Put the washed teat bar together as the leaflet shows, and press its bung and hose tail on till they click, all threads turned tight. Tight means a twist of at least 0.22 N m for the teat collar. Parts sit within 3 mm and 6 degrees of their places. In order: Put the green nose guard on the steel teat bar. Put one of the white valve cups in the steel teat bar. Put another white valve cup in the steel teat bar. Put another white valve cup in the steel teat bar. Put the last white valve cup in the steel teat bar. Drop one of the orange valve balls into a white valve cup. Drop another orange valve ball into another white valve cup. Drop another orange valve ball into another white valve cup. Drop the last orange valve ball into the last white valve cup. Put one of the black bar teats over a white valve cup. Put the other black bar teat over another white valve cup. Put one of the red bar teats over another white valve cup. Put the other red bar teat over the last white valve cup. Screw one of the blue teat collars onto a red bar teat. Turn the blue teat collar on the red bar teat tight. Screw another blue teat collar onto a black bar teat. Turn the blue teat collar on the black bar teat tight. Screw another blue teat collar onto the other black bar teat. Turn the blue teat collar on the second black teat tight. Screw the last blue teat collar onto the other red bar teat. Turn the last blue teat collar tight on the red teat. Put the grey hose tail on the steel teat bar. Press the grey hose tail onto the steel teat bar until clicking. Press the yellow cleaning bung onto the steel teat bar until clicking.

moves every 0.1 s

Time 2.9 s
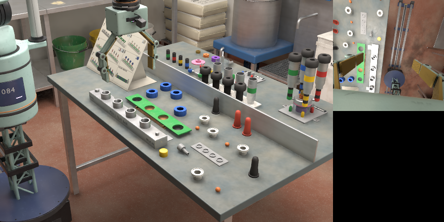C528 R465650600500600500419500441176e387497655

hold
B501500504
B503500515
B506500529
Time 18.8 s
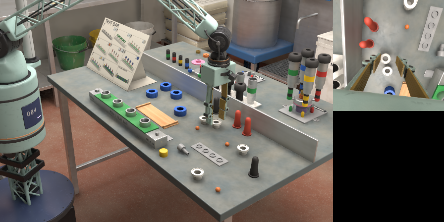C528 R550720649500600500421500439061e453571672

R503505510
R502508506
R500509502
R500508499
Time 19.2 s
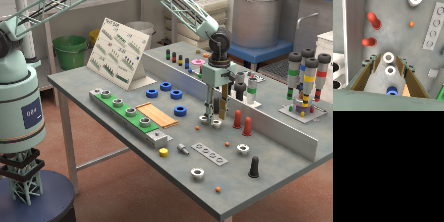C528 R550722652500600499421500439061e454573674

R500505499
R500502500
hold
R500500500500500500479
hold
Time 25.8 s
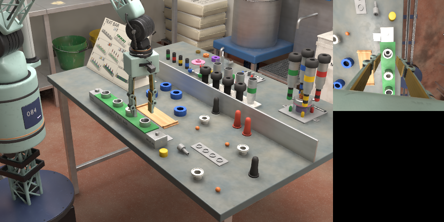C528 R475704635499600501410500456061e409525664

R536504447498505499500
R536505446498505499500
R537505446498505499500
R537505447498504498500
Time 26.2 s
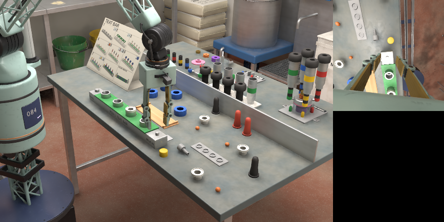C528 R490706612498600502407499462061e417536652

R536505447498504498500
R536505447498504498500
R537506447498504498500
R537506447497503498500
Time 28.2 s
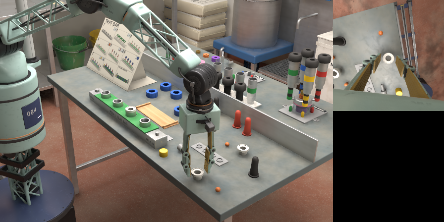C528 R525723562500600500404500473061e438584621

R500503500
hold
hold
R500499500500500500479
hold
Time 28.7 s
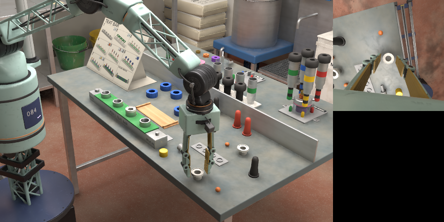C528 R525724562500600500404500473061e438585621

hold
hold
hold
hold
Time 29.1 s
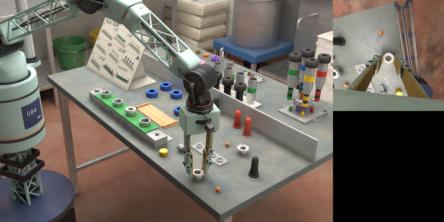C528 R525724562500600500404500473044e438585621

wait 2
R500495500
R499488502
R493477512500499500500
R485470523
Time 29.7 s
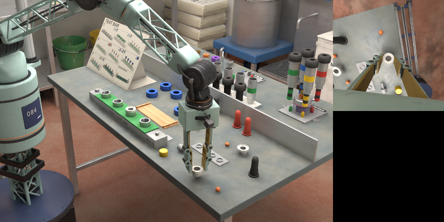C528 R524719564501600500404500473044e436580623

R475469537500498501500
R468474547501497501500
R465481553501497502500
R464483554502497502500
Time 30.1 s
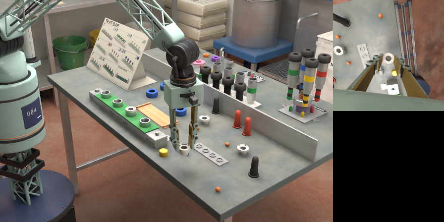C528 R511708582503600498405502469044e427556635

R464486554502496503500
R463487554503496503500
R464488554502496503500
R464488553502496503500
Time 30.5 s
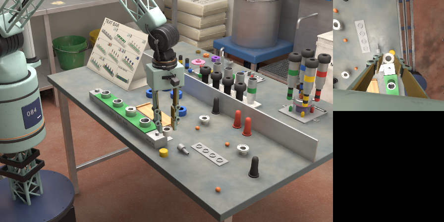C528 R496702605502600498407501464044e417538649

R464489554502496503500
R464491553502496502500
R466496551502495502500
R471502544503495502500
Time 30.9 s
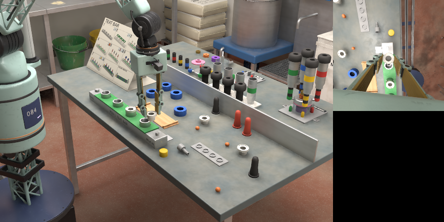C528 R480698627502600497409501458044e408525662

R481511529503497503500
R491516514
R498516504
R500510500
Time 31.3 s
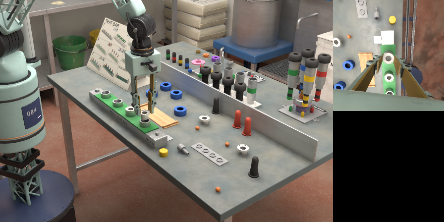C528 R475704636500600500410500455044e409525664

hold
R500501500
hold
hold
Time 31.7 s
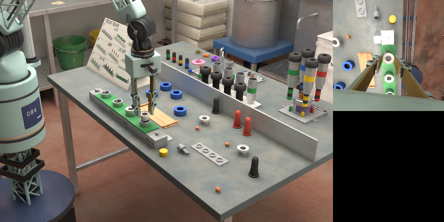C528 R475705635500600500410500456044e410526664

hold
R500502500
R500505500
R500506500
R500506500
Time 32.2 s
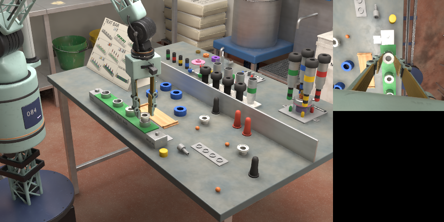C528 R475706635500600500410500456044e411527663

R500505500
R500505500
R500505500
R500505500
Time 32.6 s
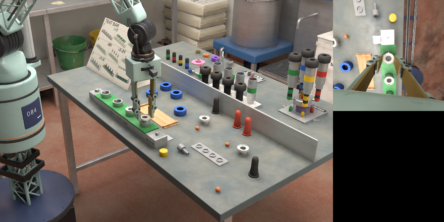C528 R475709635500600500410500456044e412528663

R500505500
R500505500
R500504500
hold
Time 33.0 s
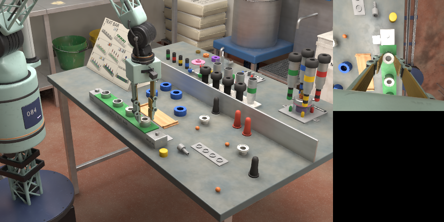C528 R475711635500600500410500456044e413529662

hold
R500500500500500500510
hold
hold
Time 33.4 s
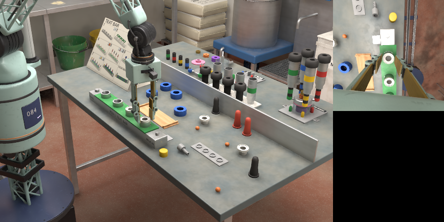C528 R475711635500600500410500456055e413529662

hold
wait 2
R500495500
R502490499500500500507
R513486495
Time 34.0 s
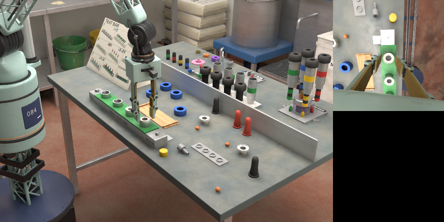C528 R475708635500600500410500456054e412528663

R527487490500499500500
R544491485
R554496480
R560502478
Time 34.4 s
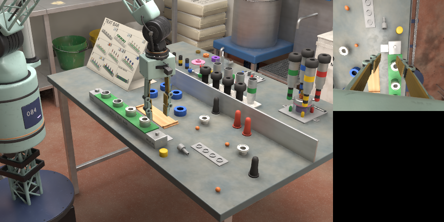C528 R492704629499600500411499455061e418534661

R560504478
R561506478
R561506478499499498500
R561506478
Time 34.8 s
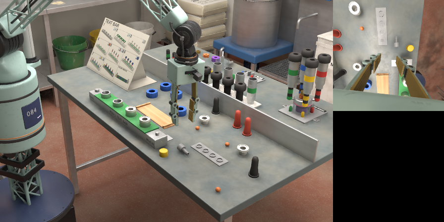C528 R518706620497600501411498454061e433550656

R561506478
R561507478
R560508479
R556508480
